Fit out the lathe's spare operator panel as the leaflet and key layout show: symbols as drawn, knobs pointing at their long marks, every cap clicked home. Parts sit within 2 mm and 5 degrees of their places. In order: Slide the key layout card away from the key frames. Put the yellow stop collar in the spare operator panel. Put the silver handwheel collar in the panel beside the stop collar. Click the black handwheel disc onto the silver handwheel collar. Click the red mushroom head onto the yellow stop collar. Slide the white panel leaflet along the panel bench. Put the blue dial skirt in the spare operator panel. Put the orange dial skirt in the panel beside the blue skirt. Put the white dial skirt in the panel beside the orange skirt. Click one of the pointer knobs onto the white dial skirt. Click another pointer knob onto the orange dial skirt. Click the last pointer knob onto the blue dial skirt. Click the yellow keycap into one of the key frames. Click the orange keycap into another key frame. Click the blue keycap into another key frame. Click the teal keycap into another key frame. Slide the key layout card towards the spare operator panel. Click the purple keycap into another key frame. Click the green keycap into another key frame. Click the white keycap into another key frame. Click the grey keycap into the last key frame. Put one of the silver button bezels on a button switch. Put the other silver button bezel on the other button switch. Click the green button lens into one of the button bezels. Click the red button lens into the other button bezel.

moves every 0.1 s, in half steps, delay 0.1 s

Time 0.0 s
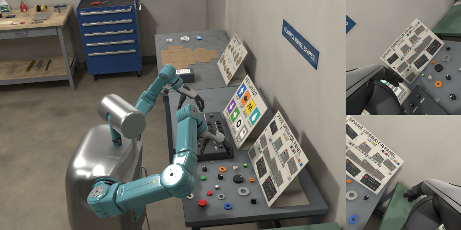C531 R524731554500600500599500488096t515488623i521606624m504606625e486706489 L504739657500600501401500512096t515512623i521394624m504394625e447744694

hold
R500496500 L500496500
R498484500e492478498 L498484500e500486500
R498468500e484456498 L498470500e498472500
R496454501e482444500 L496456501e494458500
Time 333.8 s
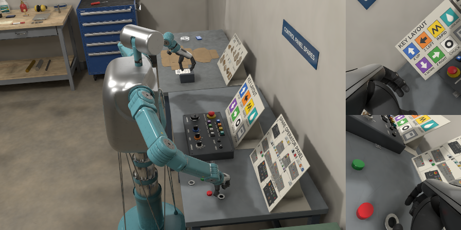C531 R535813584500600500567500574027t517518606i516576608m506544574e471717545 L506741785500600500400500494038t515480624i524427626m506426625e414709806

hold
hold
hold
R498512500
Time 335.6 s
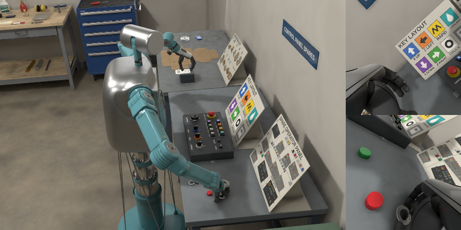C531 R536822583500600500566500575021t516522606i517572607m506544574e473724547 L506741785500600500400500494038t515480624i524427626m506426625e414709806

Ri500496501
Rt501502500i500501501
Rt500501500i500499500m500500499
R499494498t500503499i500497499m500500497
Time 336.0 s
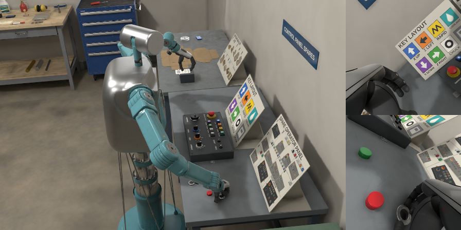C531 R535822583500600500566500575018t517523606i517569607m506544574e473724547 L506741785500600500400500494038t515480624i524427626m506426625e414709806

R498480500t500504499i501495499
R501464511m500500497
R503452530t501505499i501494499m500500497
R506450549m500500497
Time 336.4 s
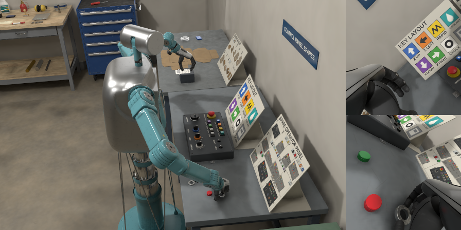C531 R535818584500600500566500575017t517524606i517568607m506544571e473721546 L506741785500600500400500494038t515480624i524427626m506426625e414709806

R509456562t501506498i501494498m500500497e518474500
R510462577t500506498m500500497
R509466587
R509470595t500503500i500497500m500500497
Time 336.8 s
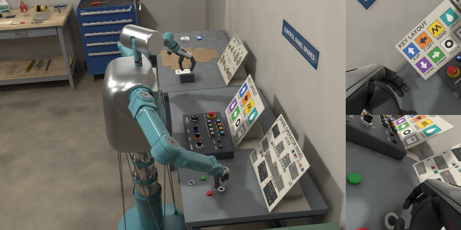C531 R537809596500600500566500575010t517528605i518563606m506544567e476716546 L506741785500600500400500494038t515480624i524427626m506426625e414709806

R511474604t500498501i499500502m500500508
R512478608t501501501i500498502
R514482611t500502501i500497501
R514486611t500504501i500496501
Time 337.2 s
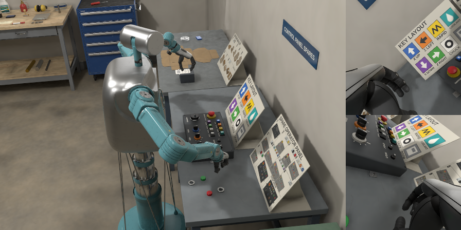C531 R539803617500600500566500575008t518530606i518562607m506543572e484719551 L506741785500600500400500494038t515480624i524427626m506426625e414709806

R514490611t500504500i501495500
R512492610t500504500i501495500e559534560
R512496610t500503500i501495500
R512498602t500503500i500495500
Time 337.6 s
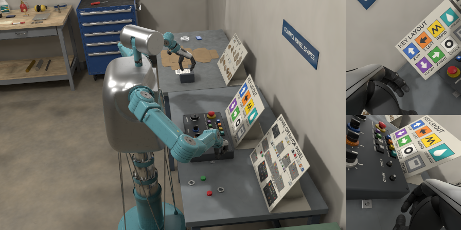C531 R541801640500600500566501575000t518534606i519556608m506544574e495727561 L506741785500600500400500494038t515480624i524427626m506426625e414709806

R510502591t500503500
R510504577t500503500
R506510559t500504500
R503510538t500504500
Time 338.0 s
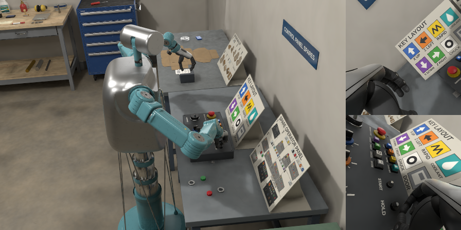C531 R544801660499600500566501575000t518538607i519552608m506544574e505734575 L506741785500600500400500494038t515480624i524427626m506426625e414709806

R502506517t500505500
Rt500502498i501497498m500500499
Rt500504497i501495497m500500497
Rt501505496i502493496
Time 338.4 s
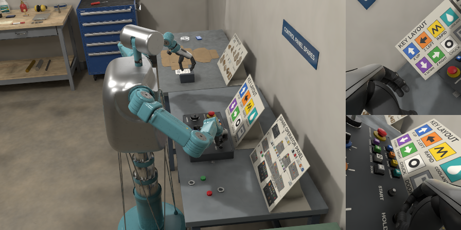C531 R544803665500600500566500575000t518541607i519552608m506544574e506736580 L506741785500600500400500494038t515480624i524427626m506426625e414709806

R500496500i501494497m500500498
R500478500t500498501i499501499
R499458496500498500500t499488501i497514500m500500502e507472489
R498450483500496500500t498480500i497520500m500500503
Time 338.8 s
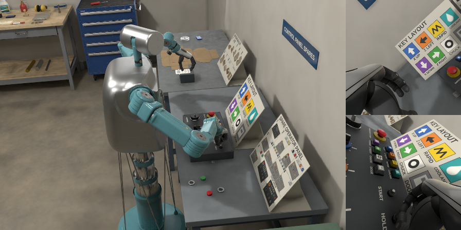C531 R544801665500600500566500575000t518540606i520551608m506544571e506735579 L506741785500600500400500494038t515480624i524427626m506426625e414710806

R495456464500494500500t498482500i497521500
R492466434500490500500t499489501i498513500
R490476409500488500500t500495500
R488490392500488500500
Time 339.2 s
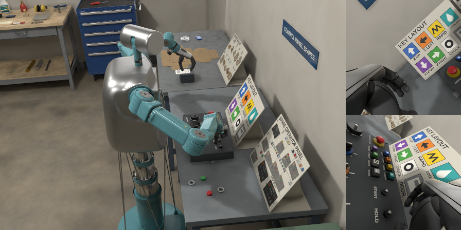C531 R543792657500600500563500578023t516520607i516574608m506544574e504727571 L506742785500600500400500494038t515480624i524427626m506426625e414709806

R485506387500490502500i500501500
R487518387500490502500
R488526390500490500500
R488534390500490500500
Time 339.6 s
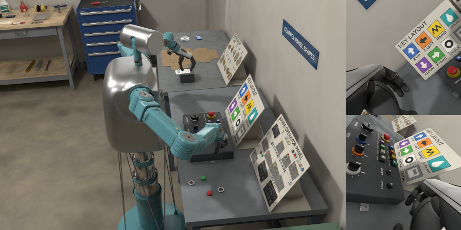C531 R541792634500600500557500582026t516518607i516576608m506544574e492720556 L506741785500600500400500494038t515480624i524427626m506426625e414709806

R485542393500492500500
R488548398500492500500
R489554404500490502500
R492554416500490500500
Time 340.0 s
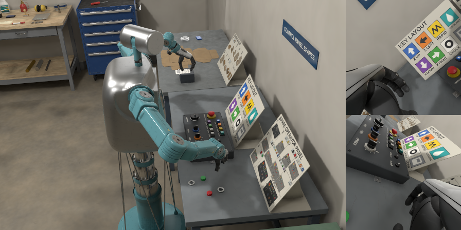C531 R538800612500600500552500586027t516518607i516576608m506544574e481717549 L506741785500600500400500494038t515480624i524427626m506426625e414709806

R491552430498492500500
R493546447498492500500
R495538464500494500500e501510502
R499522481500496500500e505506503
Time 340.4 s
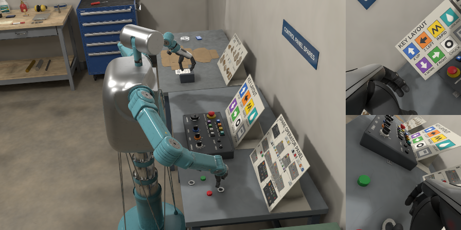C531 R536811597500600500546500589027t516518607i516576608m506544574e477720548 L506741785500600500400500494038t515480624i524427626m506426625e414709806

R501508494
hold
hold
hold
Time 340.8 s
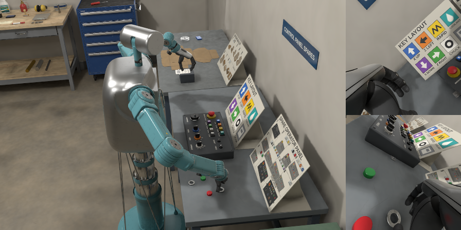C531 R536814594500600500545500589027t516518607i516576608m506544574e478721548 L506741785500600500400500494038t515480624i524427626m506426625e414709806

R500512502
R499524504
R499532504
R500532500
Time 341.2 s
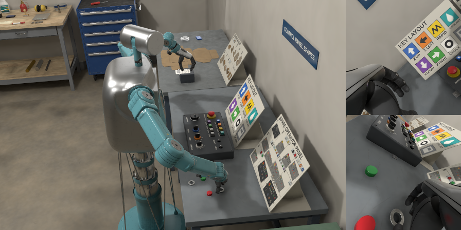C531 R536817595500600500545500589027t516518607i516576608m506544574e478722549 L506741785500600500400500494038t515480624i524427626m506426625e414709806

R500528500
R500522500
hold
hold
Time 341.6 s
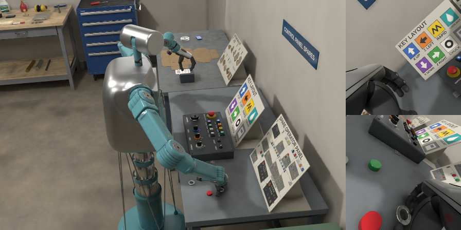C531 R536822595500600500545500589027t516518607i516576607m506544574e480726551 L506741785500600500400500494038t515480624i524427626m506426625e414709806

hold
Rt500503500i500498501
Rt501505500i501495501
hold
Ri500495500
Ri500495500
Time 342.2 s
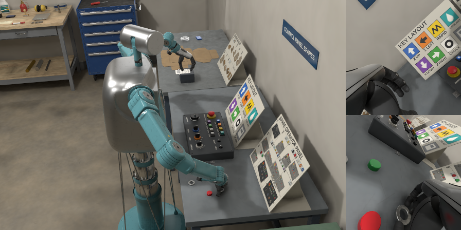C531 R536822595500600500545500589021t517522607i517572607m506544574e480726551 L506741785500600500400500494038t515480624i524427626m506426625e414709806

hold
Rt500498500i500500501
Rt500500499i500499500m500500499
Rt500502499i500498499m500500497
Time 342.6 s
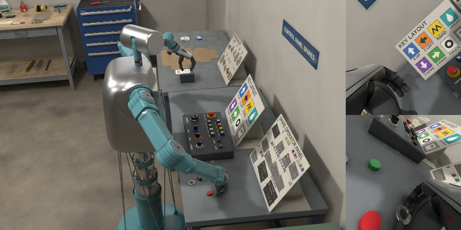C531 R536822595500600500545500589019t517522606i517569607m506544574e480726551 L506741785500600500400500494038t515480624i524427626m506426625e414709806

hold
Rt500503500i500497500m500500497
Rt500503500m500500497
Rm500500497
Ri500496499m500500497
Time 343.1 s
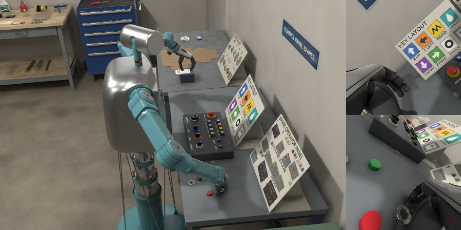C531 R536822595500600500545500589017t517524606i517568607m506544570e480726551 L506741785500600500400500494038t515480624i524427626m506426625e414709806

Rm500500497
R500500500
R500494500m500500497
R500490500
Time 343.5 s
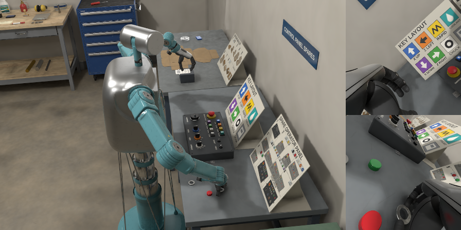C531 R536822595500600500545500589017t517524606i517568607m507544566e480726551 L506741785500600500400500494038t515480624i524427626m506426625e414709806

R500486500
R500482500
R500482500
hold
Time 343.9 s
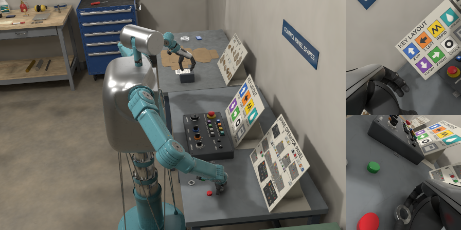C531 R536819595500600500545500589017t517524606i517568607m507544564e479724550 L506741785500600500400500494038t515480624i524427626m506426625e414709806

R500496500
hold
hold
hold
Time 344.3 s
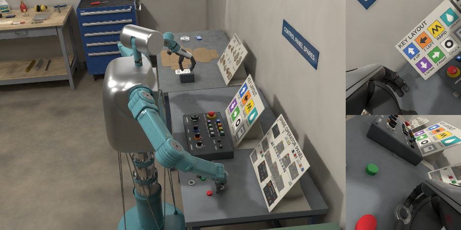C531 R536818595500600500545500589017t517524606i517568607m507544564e479724549 L506741785500600500400500494038t515480624i524427626m506426625e414709806

R501482515500504500500
R502464532500506500500
R507454553500508500500
R510456568500508500500e524472504
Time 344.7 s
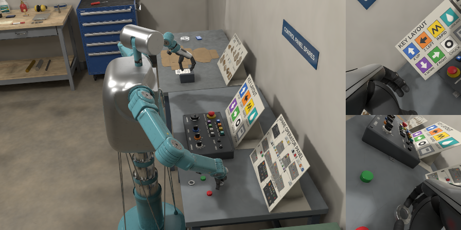C531 R536813599500600500547500588017t517524606i517568607m507544564e479721549 L506741785500600500400500494038t515480624i524427626m506426625e414709806

R511460581500508500500
R511464587500510500500
R511470596502510500500
R511474604502510500500
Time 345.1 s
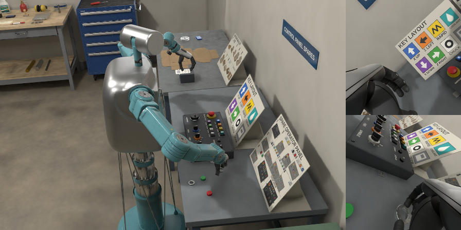C531 R539805616500600499553500585017t517524606i517568607m507544564e485717551 L506741785500600500400500494038t515480624i524427626m506426625e414709806

R514480611500510500500
R515484613500510500500
R515488613500512500500
R514492611500512500500
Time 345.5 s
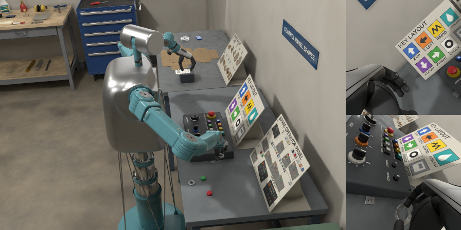C531 R541801639500600500558500581017t517524606i517568607m507544564e495723559 L506741785500600500400500494038t515480624i524427626m506426625e414709806

R512498602500510500500
R511504589502508499500
R509508570502508499500e528526554
R506512551500508500500
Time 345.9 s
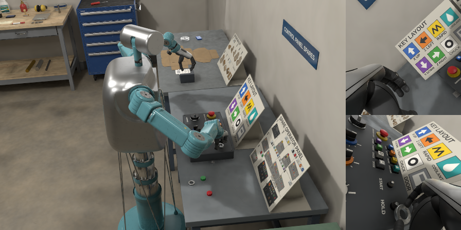C531 R544801660500600500564500577017t517524607i517568607m507544564e504732573 L506741785500600500400500494038t515480624i524427626m506426625e414709806

R503508528
hold
R500500500
hold
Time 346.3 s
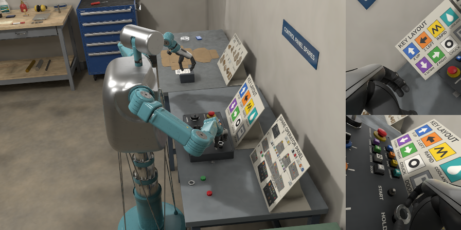C531 R544802665500600500566500575017t517524607i517568607m507544564e507734580 L506741785500600500400500494038t515480624i524427626m506426625e414709806

hold
R502504499
R503508497
R503514497
R500520498
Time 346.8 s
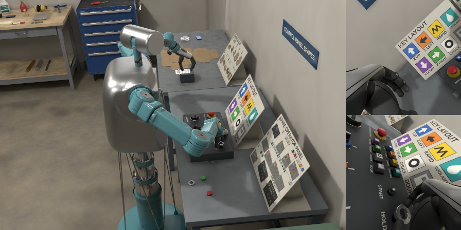C531 R545803664500600500566500575017t517524607i517568607m507544564e507735579 L506741785500600500400500494038t515480624i524427626m506426625e414709806

R500520500
R500516500
R500512500
R500510500
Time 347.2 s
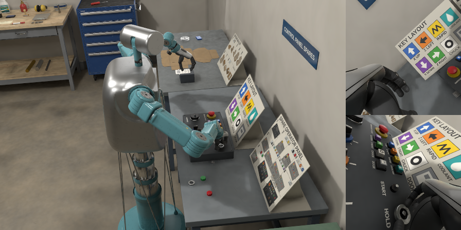C531 R545807664500600500566500575017t517524607i517568607m507544564e506736580 L506741785500600500400500494038t515480624i524427626m506426625e414709806

R500506500500502500500
hold
hold
R500500500i500497499
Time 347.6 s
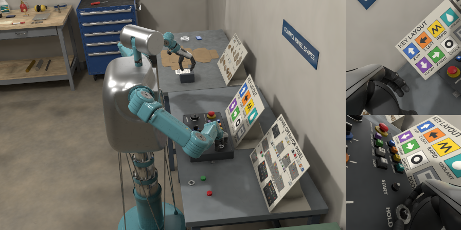C531 R545808664500600500567500575017t517524607i517568607m507544564e506737581 L506741785500600500400500494038t515480624i524427626m506426625e414709806

R500498500t500501500i500499500
Rt500499500i500501500
R500496500t500498500i500501500
R500482500t500498500i500502500
R499466496500498500500t500497500i500502500
R493456478500488500500t499495500i499506500m500500502
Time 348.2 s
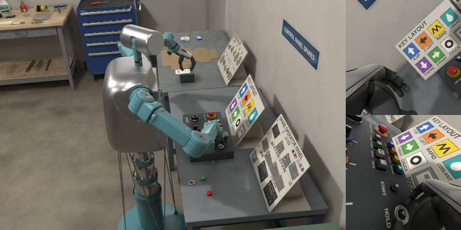C531 R545805664500600500567500575020t517522607i517570608m507544564e506737580 L506741785500600500400500494038t515480624i524427626m506426625e414709806

R486454457500476500500m500499505
R478458433500466500500m500500506
R469464416500462500500m500500506e472430429
R461474408500460500500m500500505
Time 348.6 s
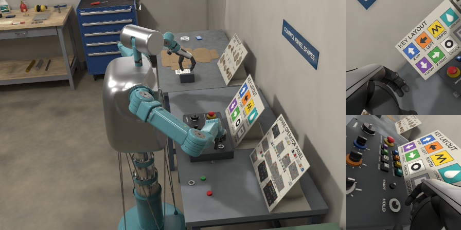C531 R541796654501600500552500586027t516518607i516576608m507543570e504727571 L506741785500600500400500494038t515480624i524427626m506426625e414709806

R453486406500462502500
R445500406500464502500
R438516408500468502500
R430532417500474502500
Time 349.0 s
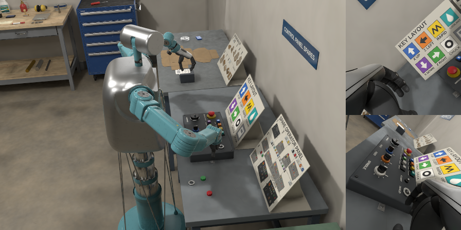C531 R531794634501600500528500596027t516518607i516576608m507543574e494716557 L506741785500600500400500494038t515480624i524427626m506426625e414710806

R424544425500480502500
R419554435
R421558443
R425554453500502500500
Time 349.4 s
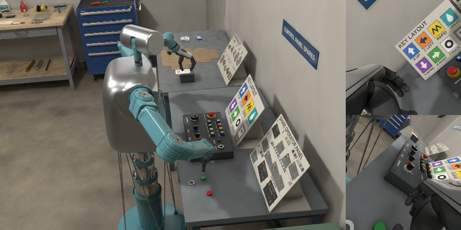C531 R516804619501600500517500599027t516518607i516576608m507543574e480716548 L506741785500600500400500494038t515480624i524427626m506426625e414710806

R433546461500506500500
R446536470500506500500
R458526477500504500500
R477514486
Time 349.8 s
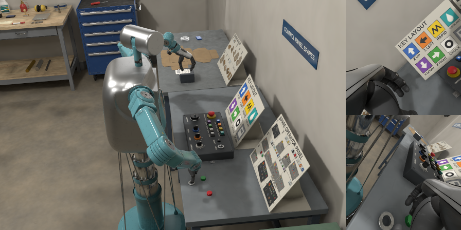C531 R503813612501600500520500598027t516518607i516576608m507543574e471716544 L506741785500600500400500494038t515480624i524427626m506426625e414710806

R491506494
hold
hold
hold
R501512502500500502500
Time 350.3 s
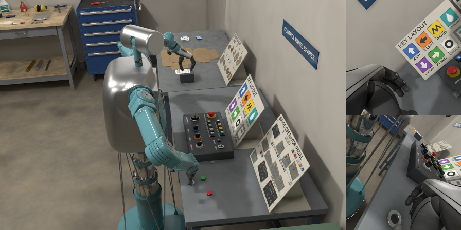C531 R501814610501600500520500598027t516518607i516576608m507543574e469716544 L506741785500600500400500494038t515480624i524427626m506426625e414709806

R501524504
R501530502
R500530500e520512509
R500526500
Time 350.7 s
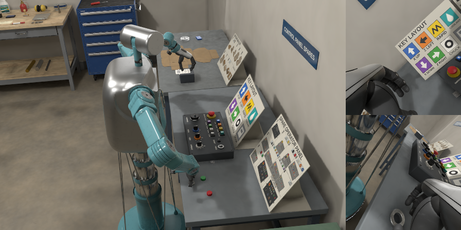C531 R501818611500600500520500598027t516518607i516576608m507543574e472718545 L506741785500600500400500494038t515480624i524427626m506426625e414709806

R500520500
R500512500
hold
hold
